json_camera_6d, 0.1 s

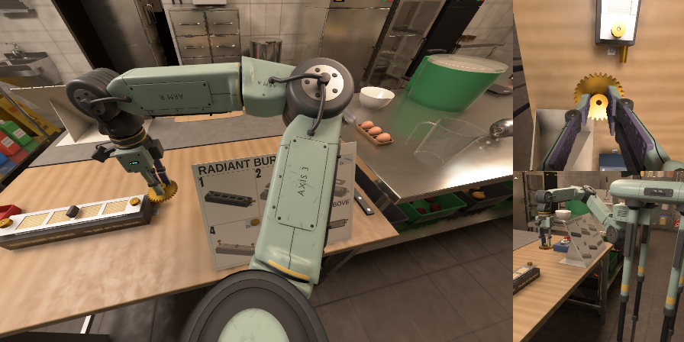R -268 39 473, 0 70 71, -26 -69 68, 24. Base. Camera 530, 0 -70 -71
{"arm": {"position": [-0.268, 0.039, 0.473], "rotation": [-0.966, 0.182, -0.184, -0.259, -0.687, 0.679], "gripper": 0.024}, "base": [0.000, 0.000, 0.000]}

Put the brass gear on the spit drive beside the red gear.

{"arm": {"position": [-0.229, 0.002, 0.507], "rotation": [-0.966, 0.177, -0.189, -0.259, -0.689, 0.677], "gripper": 0.015}, "base": [0.000, 0.000, 0.000]}
